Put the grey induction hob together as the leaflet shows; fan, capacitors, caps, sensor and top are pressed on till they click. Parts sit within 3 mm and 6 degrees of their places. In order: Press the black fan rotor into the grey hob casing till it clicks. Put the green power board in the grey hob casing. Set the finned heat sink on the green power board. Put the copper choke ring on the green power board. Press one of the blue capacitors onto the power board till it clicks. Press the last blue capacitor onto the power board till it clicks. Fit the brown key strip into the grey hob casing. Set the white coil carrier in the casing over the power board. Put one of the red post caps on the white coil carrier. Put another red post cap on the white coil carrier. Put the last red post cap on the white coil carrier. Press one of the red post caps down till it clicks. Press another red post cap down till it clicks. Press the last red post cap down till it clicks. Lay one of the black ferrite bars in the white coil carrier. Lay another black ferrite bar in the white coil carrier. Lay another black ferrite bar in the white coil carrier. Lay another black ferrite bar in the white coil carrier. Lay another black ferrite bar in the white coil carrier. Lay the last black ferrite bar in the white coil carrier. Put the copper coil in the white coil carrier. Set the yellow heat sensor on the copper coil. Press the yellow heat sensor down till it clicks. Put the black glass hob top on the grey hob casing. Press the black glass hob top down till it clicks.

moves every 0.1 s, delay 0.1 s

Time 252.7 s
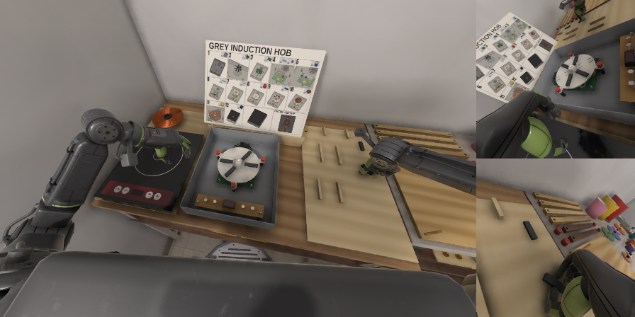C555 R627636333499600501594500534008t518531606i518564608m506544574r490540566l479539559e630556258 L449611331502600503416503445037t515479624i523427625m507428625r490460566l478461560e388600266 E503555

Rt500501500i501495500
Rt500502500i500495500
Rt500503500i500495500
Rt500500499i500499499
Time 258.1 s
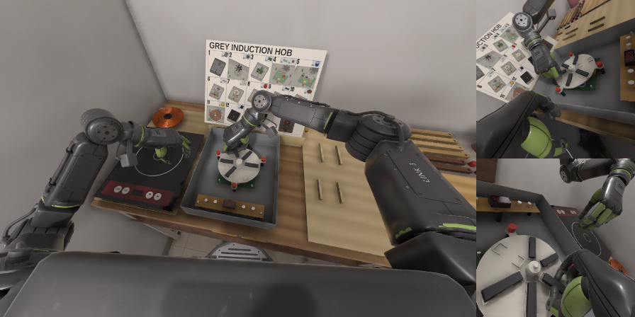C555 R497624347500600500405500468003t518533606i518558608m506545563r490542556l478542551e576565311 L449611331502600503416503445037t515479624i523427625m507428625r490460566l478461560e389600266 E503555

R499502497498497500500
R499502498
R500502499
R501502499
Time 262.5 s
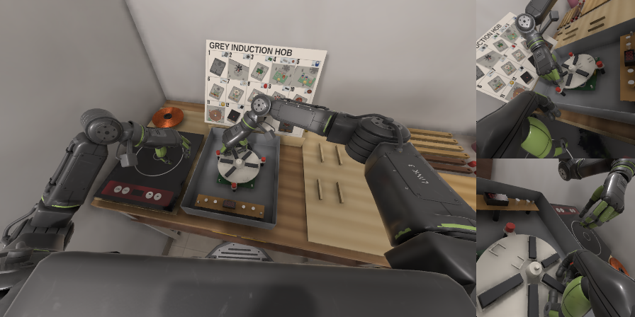C555 R496625347499600501404500471012t518528607i518566608m506543574r490540563l479538557e577566310 L449611331502600503416503445037t515479624i523427625m507428625r490460566l478461560e389600266 E503555

R519473501500512500500r500500502
R535473502500519500500r500500502l500500501e541480487
R547479503500524500500e548480481
R551487503500527500500e548483476
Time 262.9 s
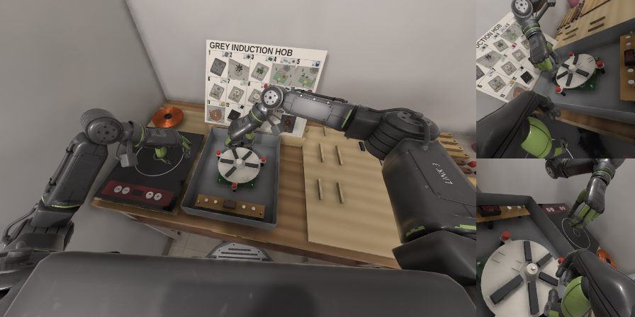C555 R503615347500600501401500488012t518528606i518566608m506544574r490540565l479539559e587560307 L449611331502600503417503445037t515479624i523427625m507428625r490460566l478461560e389600265 E503555

R550494503500528500500
R549496504500529500500
R548498504499529500500
R546499504499529500500
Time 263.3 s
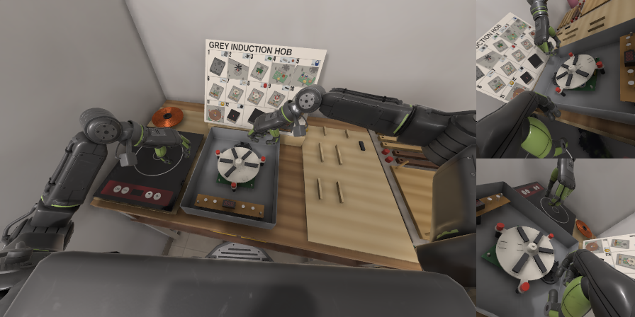C555 R524611349500600501404500529012t518528606i518566608m506544574r490540566l479539559e606554296 L449611331502600503416503445037t515479624i523427625m507428625r490460566l478461560e388600266 E503555

R545499505500529500500e524491475
R543499504500529500500e521490476
R543499504500529500500
R542499504499529500500
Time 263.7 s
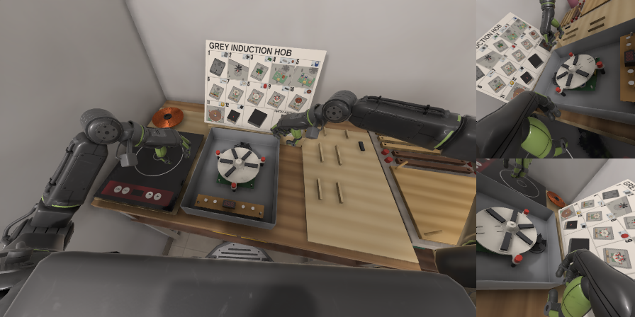C555 R546612352500600501429499571012t518528606i518566608m506544574r490540566l479539559e619550282 L449611331502600503416503445037t515479624i523427625m507428625r490460566l478461560e388600266 E503555

R542499505499529500500
R543499505500530500500
R543499505500530500500
R543499505500529500500
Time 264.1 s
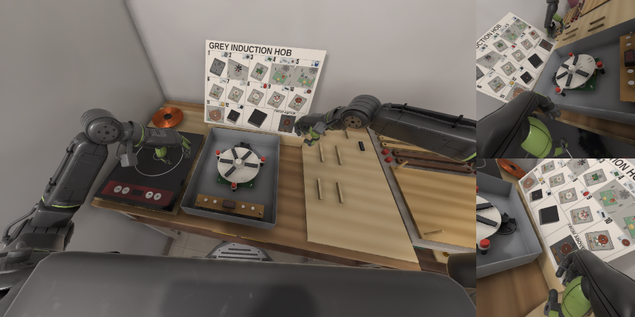C555 R565612354499600500466500594012t518528606i518566608m506544574r490540566l479539559e624551274 L449611331502600503416503445037t515479624i523427625m507428625r490460566l478461560e388600266 E503555

R543499505500529499500e506498490
R544499505500529499500e504497493
R544499505500529500500
R546499505500530500500
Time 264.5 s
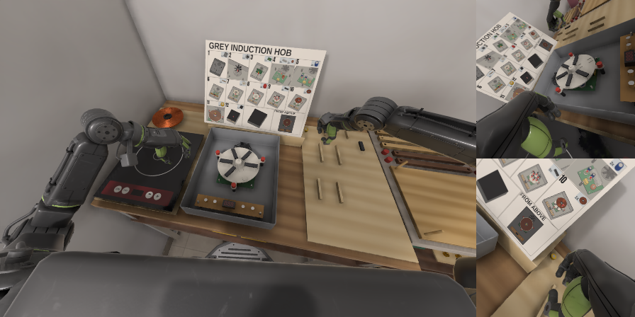C555 R581612357500600500503500600012t518528606i518566608m506544574r490540566l479539559e626550271 L449611331502600503416503445037t515479624i523427625m507428625r490460566l478461560e388600266 E503555

R547499504500529500500
R548500504500529500500
R550502504500529499500
R551504504500529499500e498499505
